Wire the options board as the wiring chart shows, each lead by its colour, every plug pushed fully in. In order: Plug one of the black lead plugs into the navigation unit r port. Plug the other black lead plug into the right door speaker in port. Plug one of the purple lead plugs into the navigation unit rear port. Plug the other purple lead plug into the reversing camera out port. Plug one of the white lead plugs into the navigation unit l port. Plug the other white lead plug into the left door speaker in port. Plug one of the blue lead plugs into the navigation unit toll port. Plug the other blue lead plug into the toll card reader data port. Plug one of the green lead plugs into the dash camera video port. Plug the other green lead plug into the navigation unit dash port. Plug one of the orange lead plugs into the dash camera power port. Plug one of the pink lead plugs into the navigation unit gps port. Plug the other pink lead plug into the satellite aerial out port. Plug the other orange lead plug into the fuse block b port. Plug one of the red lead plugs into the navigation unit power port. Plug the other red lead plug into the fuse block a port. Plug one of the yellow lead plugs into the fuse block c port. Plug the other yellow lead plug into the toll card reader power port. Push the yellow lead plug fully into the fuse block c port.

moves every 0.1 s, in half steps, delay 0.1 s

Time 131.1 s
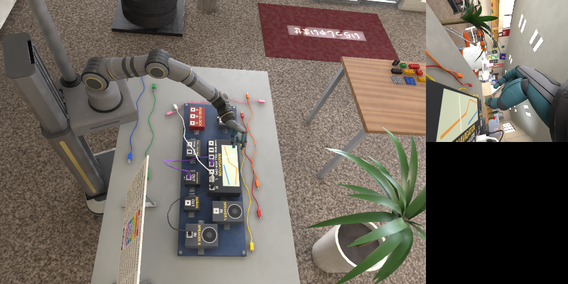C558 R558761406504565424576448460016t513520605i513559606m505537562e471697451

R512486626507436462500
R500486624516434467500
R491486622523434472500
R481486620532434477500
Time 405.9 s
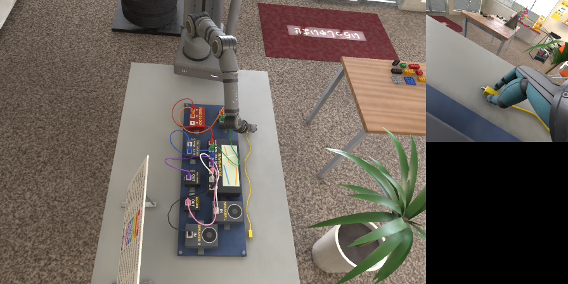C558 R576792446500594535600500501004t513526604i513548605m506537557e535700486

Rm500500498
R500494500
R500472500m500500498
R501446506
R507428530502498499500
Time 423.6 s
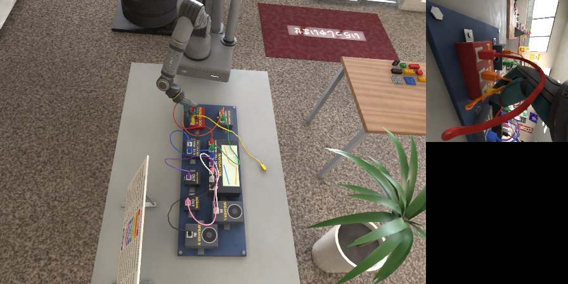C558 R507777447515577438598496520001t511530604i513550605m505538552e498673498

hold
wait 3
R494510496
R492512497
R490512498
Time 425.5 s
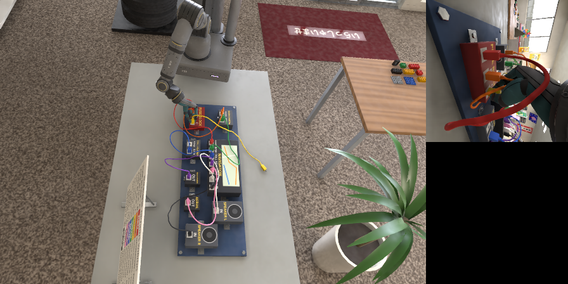C558 R506779447516576437598496520000t509532603i513552606m505538552e498674497

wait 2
R495506498t508526487i507467483m500500501
R497502499t506515494i504479491m500498503
Rt504497500i501497498m500499505
Rt504491501i500503499m500499505
Rt504491502i500503500m500500504
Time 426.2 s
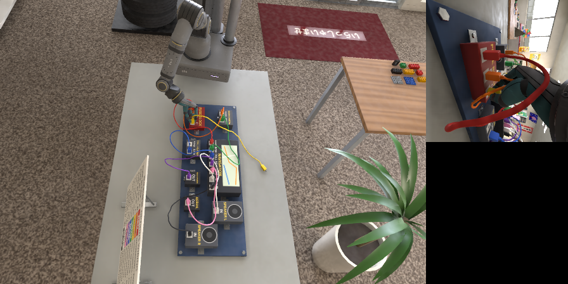C558 R506779447515577438598496519001t510531603i513553606m505537555e498674497

Rt502492501i500502500m500500502
Rt500497501m500500502
R499496503m500500502
R497480517t500501500
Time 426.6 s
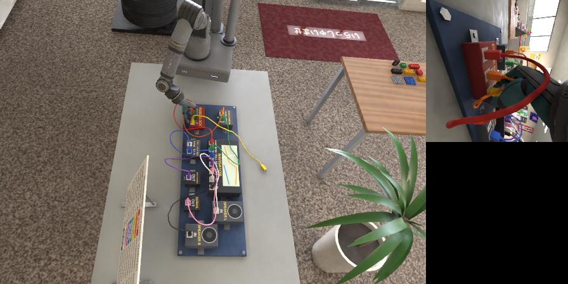C558 R506779447515577438598497519012t513522605i513556605m505537559e498674497

R492460532500502500500t500501500i500499500m500500502
R496436541500508496500m500500502
R503420536500518489500t500497500i500502500
R521414508500532480500i500503500
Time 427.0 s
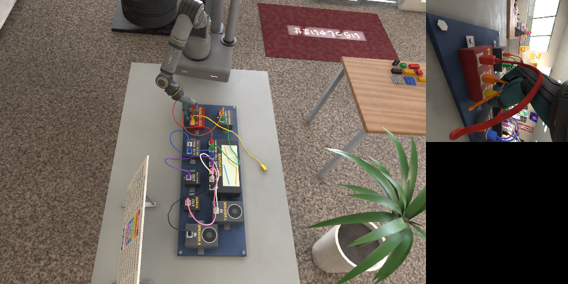C558 R505775450514577437598497518011t513523605i513556605m505536562e498670501

R538418477499546472500
R551424453500556465500
R557430440500560461500
R558434437502560455500
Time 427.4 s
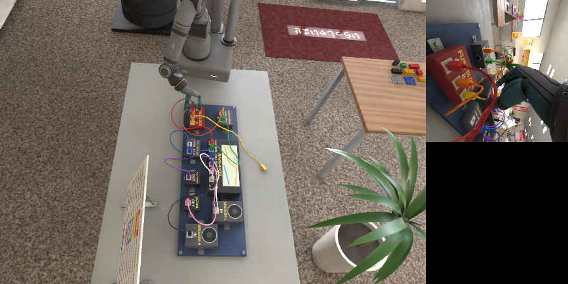C558 R508764450511575435599488502015t513520605i513559605m505536562e501663511

R559440437501560453500
R559442437502558451500
R562446438503556448500
R560448438504554446500
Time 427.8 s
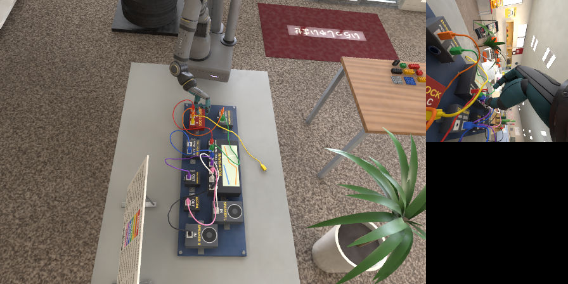C558 R518753440507574433588464469015t513520605i513559605m505536562e504660516

R560452438504552444500
R561456440504550444500
R563458439505548443500
R562462442506546440500
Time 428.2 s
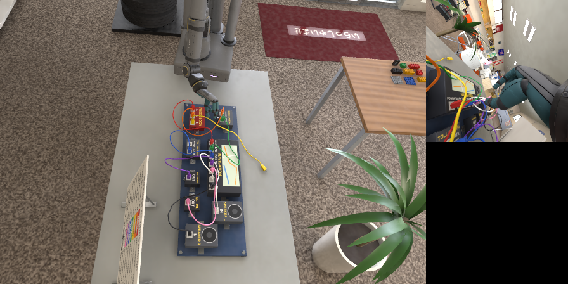C558 R527746431509573432563443447015t513520605i513559605m505536562e507659517

R563466444506546440500
R563472446507544438500
R562476448507544438500
R564482452507542438500
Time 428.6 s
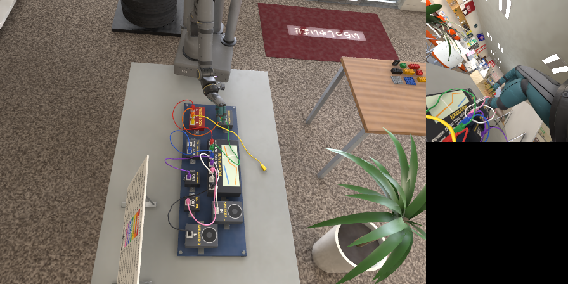C558 R537740422515572432529431434015t513520605i513559605m505536562e511660514

R563486455507542438500
R562494457509542437500
R561498460509540437500
R563506464511540436500
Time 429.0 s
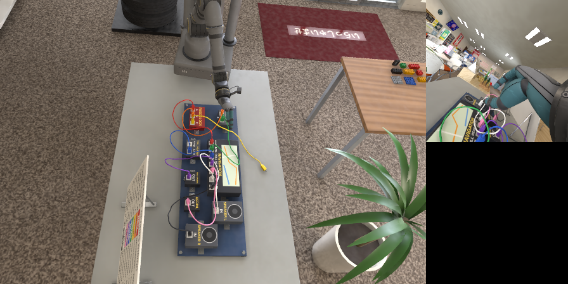C558 R547738415523568431492431429015t513520605i513559605m505536562e516663510

R564514467511540436500
R566522471513538435500
R567532473514538437500
R569544478516538436500
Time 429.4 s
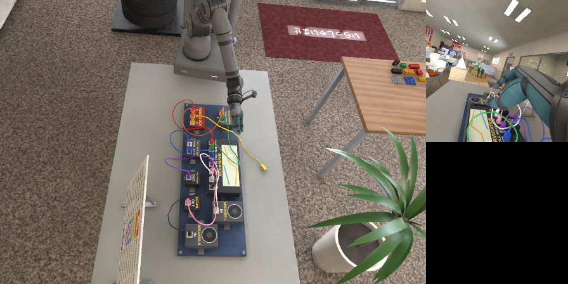C558 R557739409531563429456443430015t513520605i513559605m505536562e521668504

R573558483516538438500
R577576490519538439500
R579596496520536441500
R579614506521532449500
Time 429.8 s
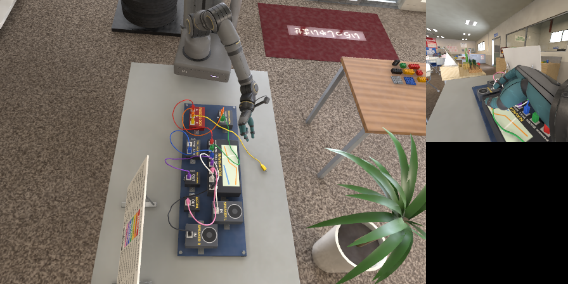C558 R566745406536558427431464437015t513520605i513559605m505536562e527677497

R575626515521526458500
R563630523520520471500
R552630527518512481500
R532618523
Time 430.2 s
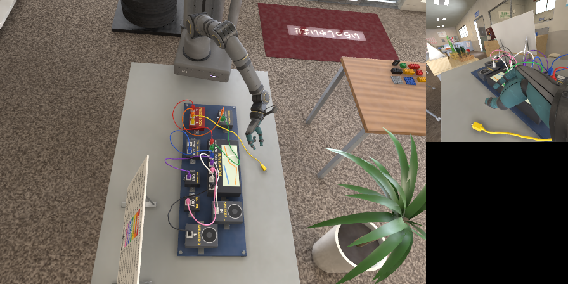C558 R580764407539556427415493448015t513520605i513559605m505536562e534691491

R518598516508504494500
R507566510
R502536504502500499500
hold
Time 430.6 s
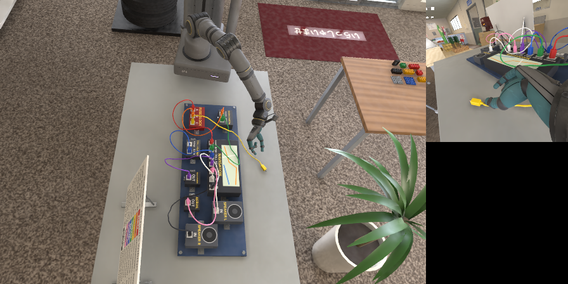C558 R584780410540559429413500451015t513520605i513559605m505536562e539702488

hold
hold
hold
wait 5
R510510478500496500500
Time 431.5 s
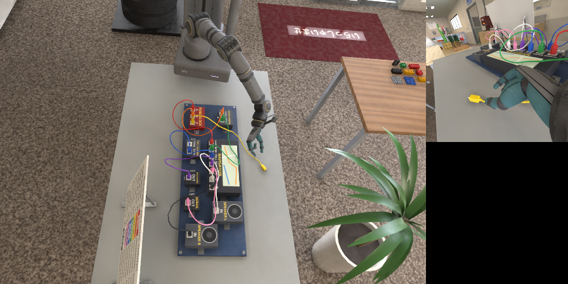C558 R584782410540559430413500451015t513520605i513559605m505536562e540703488

R522522455500494500500
R533536435500490500500
R536542429502490499500
R531544441
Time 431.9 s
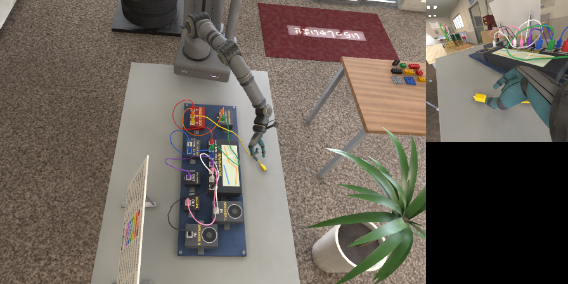C558 R588785404542559431414500448015t513520605i513559605m505536562e541709487

R522542455499494498500
R511530475
hold
R500506496
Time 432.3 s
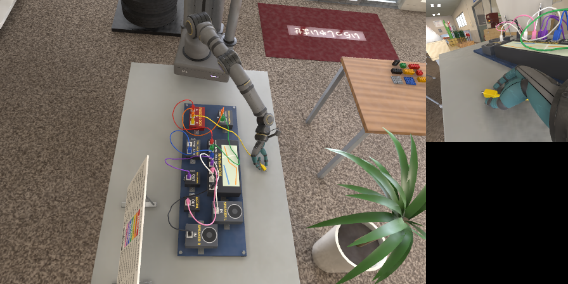C558 R591791397544559432416500446015t513520605i513559605m505536562e543722488

Rt500505500i500497500
R499500498500500500500t500507500i500495500
Ri500495500
Rt499506500i500495500
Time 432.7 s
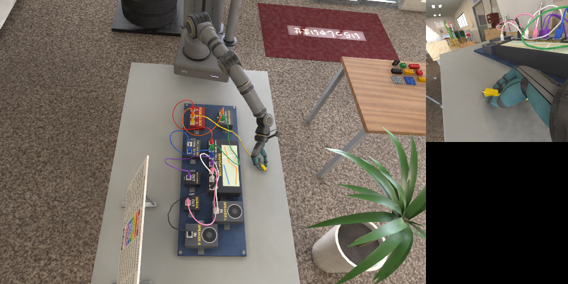C558 R591792397544559432416500445009t514524605i513556606m505536562e543723488

Rt499506500i500495500
Rt499506500i500494500
Rt499502499i500498499
Rt500511496i502489496m500500499
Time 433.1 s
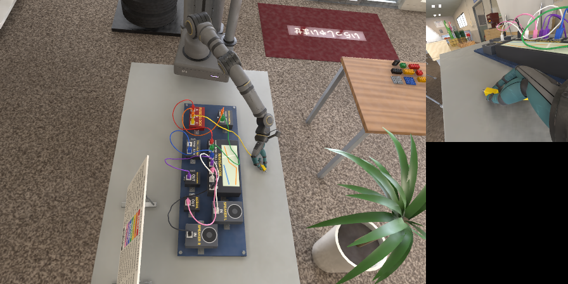C558 R591792397544559432416500445004t513528605i513552606m505536562e543723488

Rt502520491i504480491m500500497
Rt501517493i503485494
Rt500512496i501488496m500500497
Rm500500497
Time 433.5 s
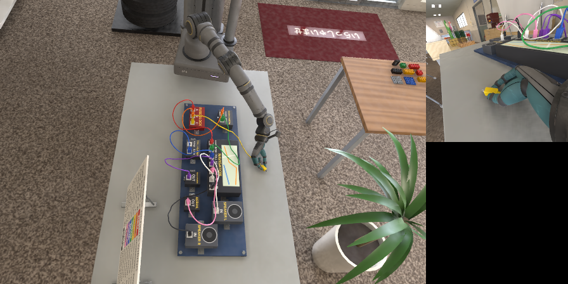C558 R591792397544559432416500445001t514530604i515551605m505536560e543723488

hold
Rt501512496m500500497
hold
hold
R498474501m500500498
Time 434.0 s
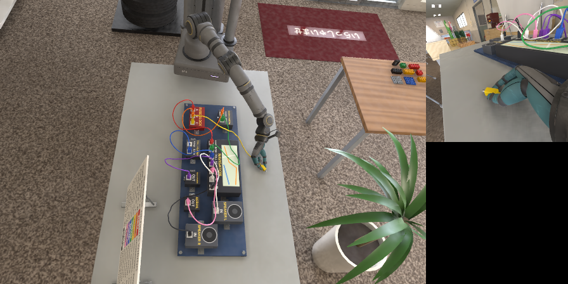C558 R591792397544559432416500445002t513530604i514551605m505537556e543723488

R498446501
R494416501501498502500
R486398504502498505500m500501498
R472384506505492515500
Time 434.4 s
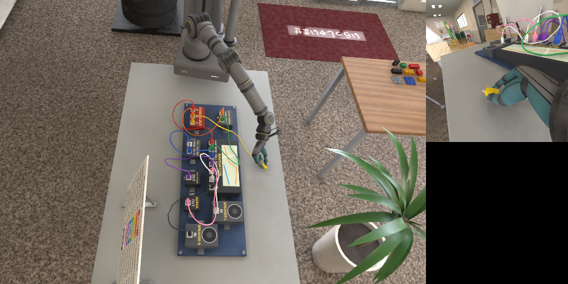C558 R591787397544559432416500445002t513530604i514551605m506537554e542718488

R454374509507488525500t502513496i502486495
R436370513507484536500t502516494i502484493
R422370517508480542500t503518493i503481492
R412374519508478549500t503521491i503479491
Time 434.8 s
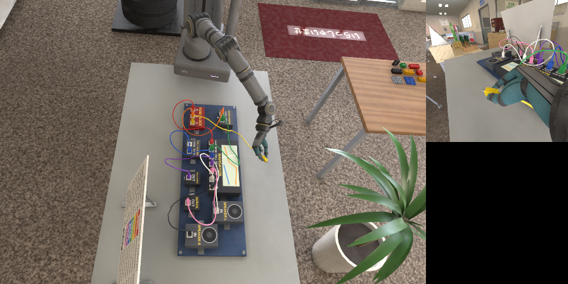C558 R586769398541565436419493441002t513530604i514551605m506538552e537700487

R404378521508478553500t503523490i501477489
R397386524509476555500t506525488i498475487
R391394524509476560500i502475487
R385406527512474562500i504476488
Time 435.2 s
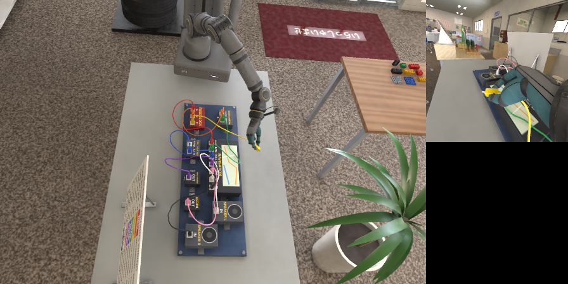C558 R573751401530576443431476432001t512530604i514550605m506538552e527682493

R382420526513472564500
R382440526516472565500
R382458526517474567500
R385480527518474566500
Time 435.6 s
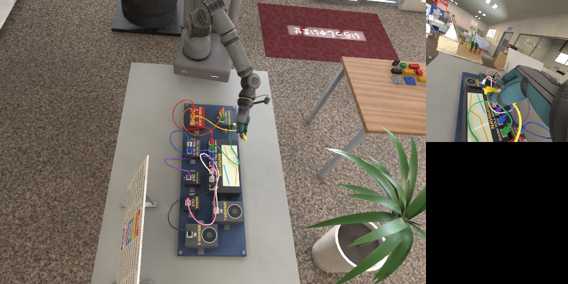C558 R555739405511586450451461422001t517530604i514550605m506538552e519669503

R389498525523476566500
R392516524527476565500t500525489
R394532523530476563500t500522491i504478490
R398548521532476562500t499514495i502485495
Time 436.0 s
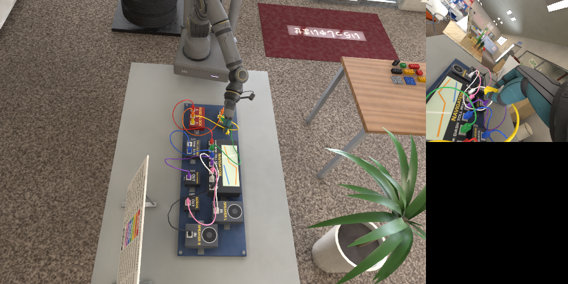C558 R540737409490590458473457414001t517530604i514550605m506538552e514664509

R400562520535476559500t498511496i502489496
R402576521539476557500
R404586521542476556500
R410600520542476551500
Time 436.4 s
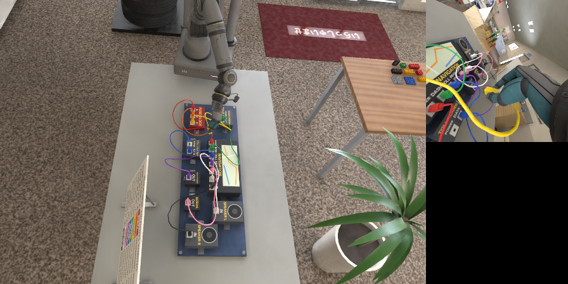C558 R522745413463588472499470405002t516530604i513551605m506538552e512664509

R418608517542478545500
R436608513535482535500
R454602509526488524500
R472590506515492513500
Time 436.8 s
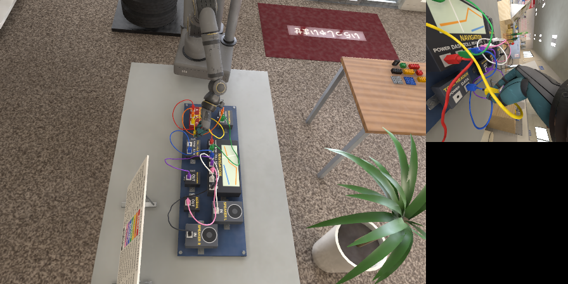C558 R509760416444581485515492401002t515530604i513551605m506538552e511668502

R486576504
R495552502
hold
R500512500500500500500
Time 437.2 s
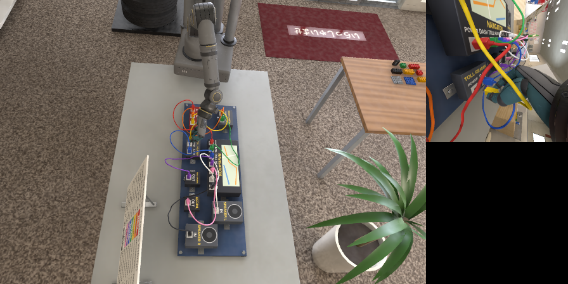C558 R506773417440579488519500402002t515530604i513551605m506538552e511674496

hold
R500500500
hold
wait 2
R497504499505500502500
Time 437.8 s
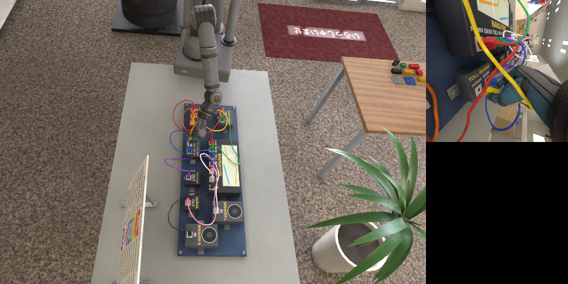C558 R506774417439579488519500402002t515530604i513551605m506538552e511675495

R495508498511500504500
R497510497
R497510499
R498508501
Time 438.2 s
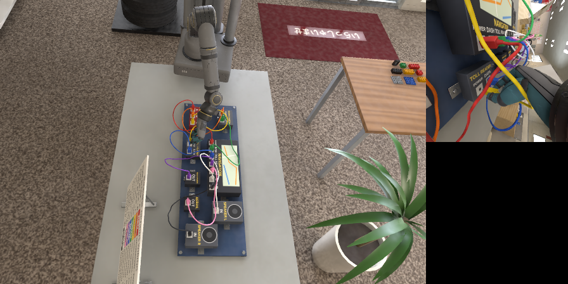C558 R506775417438578491519504402002t515530604i513551605m506538552e511676494

R498508501
R498508501
R500508500
R500506500
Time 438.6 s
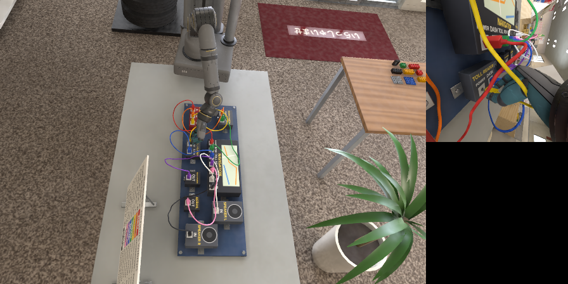C558 R506776417438578492519505402002t515530604i513551605m506538552e512676494

hold
Rt499513495i502486495
Rt500516494i503484494
Rt501518493i504481493
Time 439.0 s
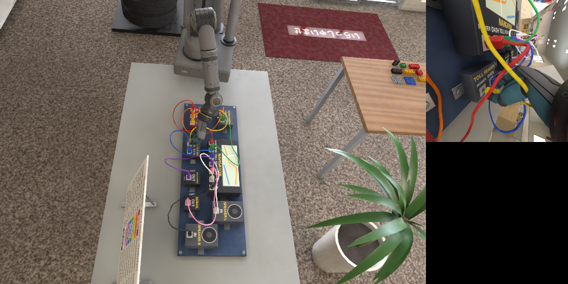C558 R506777417438578492519505402002t514530604i513551605m506538552e512677493

Rt502521492i504479491
Rt502523490i501476489
R496502502t503524489i498474487
hold
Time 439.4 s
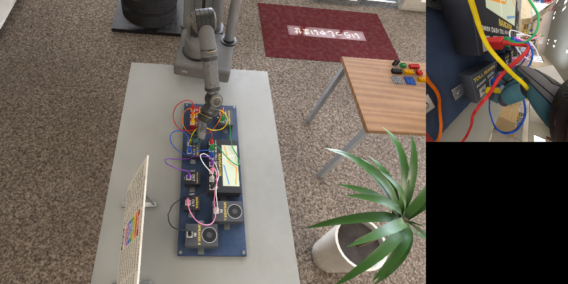C558 R506777417438578492519505402000t511532604i515551606m506538552e512677493

Rt504521490i503477489
Rt504522489i503476488
Rt504515494i502483493
R497506503t503513495i501485494
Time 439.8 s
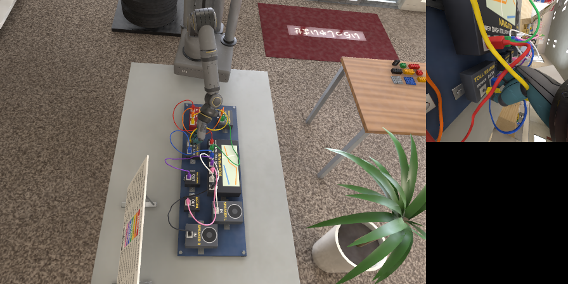C558 R506777417438578492519505402000t511533603i514550605m506538552e512677493

R496510506t504515494i502483493
R495514509t504519492i502479491
R495518509t504522490i503476489
R494522511t505525488i502473486
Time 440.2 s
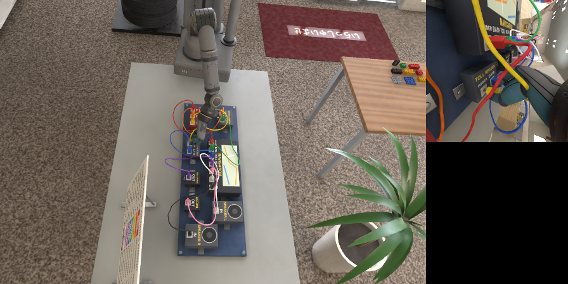C558 R506778417438578491519504402000t511532603i517551606m506538552e512677493

R494524511t506527486i503469483
R493522510t507530484i506467481
R495522509t507530483
hold
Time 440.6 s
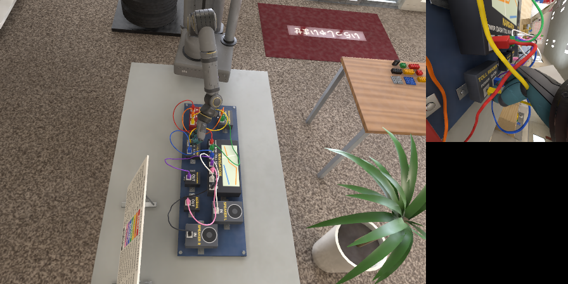C558 R506779418438578491519503402000t510532603i513552606m506538552e512678493

hold
hold
hold
hold
R495508504t503516494i503481493
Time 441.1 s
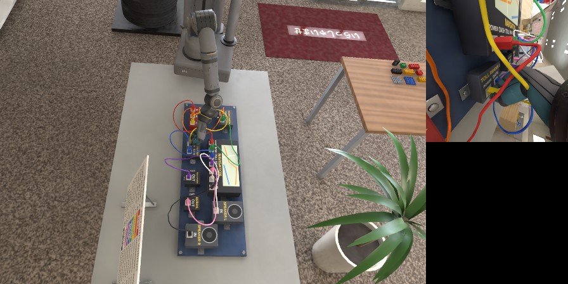C558 R506780418438578491519503402000t510533603i513553606m506538552e512678492

R496504502t500499500i500499500
R498504501i500501500
R497502499t500498500
Rt500498500i500500499
Rt500497500i500501500
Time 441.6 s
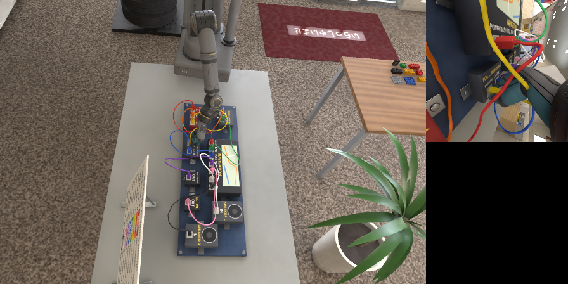C558 R506781418438578492519505402003t510531603i512556606m506538552e512678492

Rt500496500i500503500
hold
Rt501497500i500501499m500500502
R500498500t502495501m500499505
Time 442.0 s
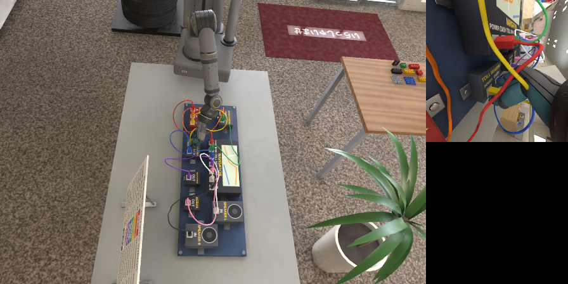C558 R506781418438578492519505402008t510528603i512558606m506538552e512678492

R510488502t502495501i500499500m500498506
R521472504t502494501i500501500m500499506
R536452508m500500504
R546434510m500501503
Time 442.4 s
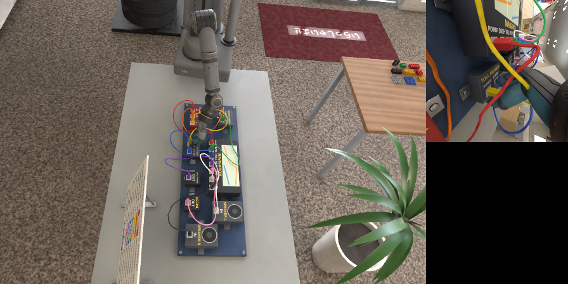C558 R507779419438578492519505402012t512522604i512559605m506536558e512678493

R542422512m500500502
R536414508t500496500i500502500m500500502
R532402508499504498500t500490500i500508500
R534394507495510498500t500486500i500511500
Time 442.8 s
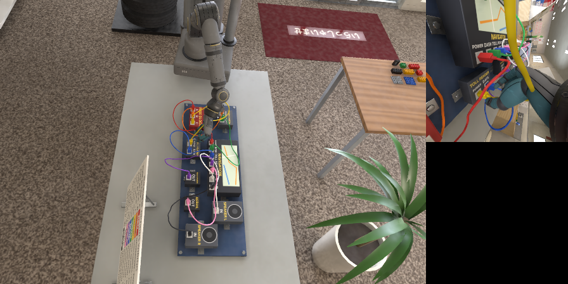C558 R512771420438578492519505402015t513520604i512560605m506536561e514672498

R542396506486526493500t500491500
R554402504475540489500t500495500
R564414502469554483500
R571424502467560480500
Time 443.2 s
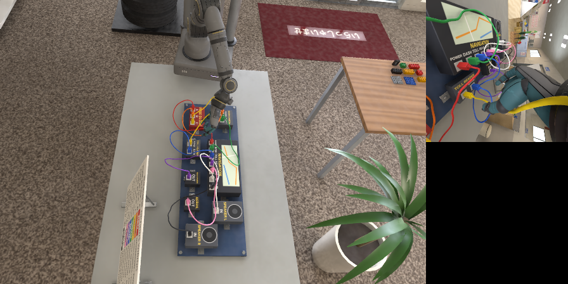C558 R519754421440579493510499400033t513508605i512570605m506536562e515667505

R572434501467564480500
R580436504468566477500
R580448508472568477500
R573464503474570476500
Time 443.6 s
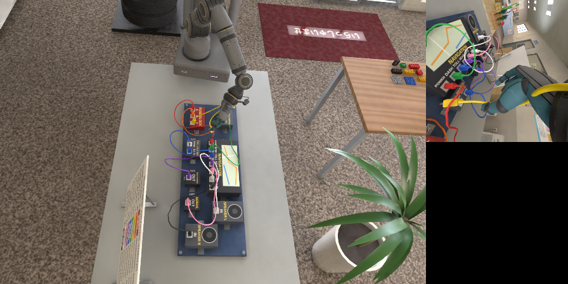C558 R529744421447584496478482404034t513507605i512571605m506536562e520668504

R570478500476570476500
R568488500478570475500
R566498501479570477500t500501500
R564506502481568476500
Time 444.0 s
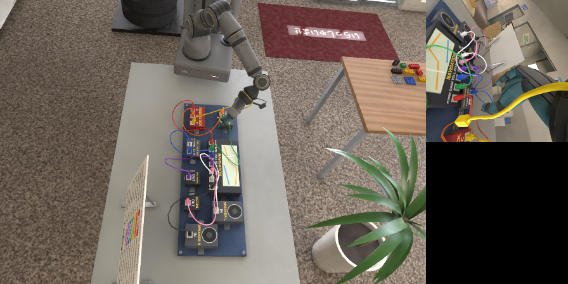C558 R540740421457590501445474421034t513507605i512571605m506536562e527674500

R555512502483562481500
R545516502486550484500
R527514501491534489500
hold
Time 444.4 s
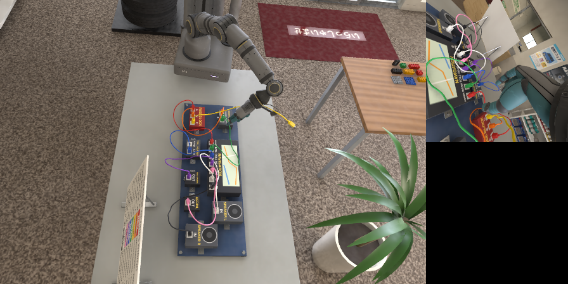C558 R550741421468595504420476446033t513508605i512571605m506536562e535685494

R504504500
hold
hold
hold
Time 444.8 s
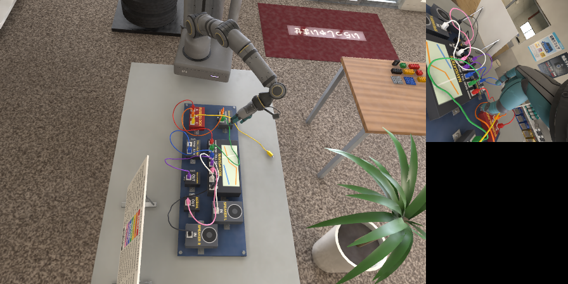C558 R552743421471596505415477453033t513508605i512571605m506536562e537689493

hold
hold
hold
hold
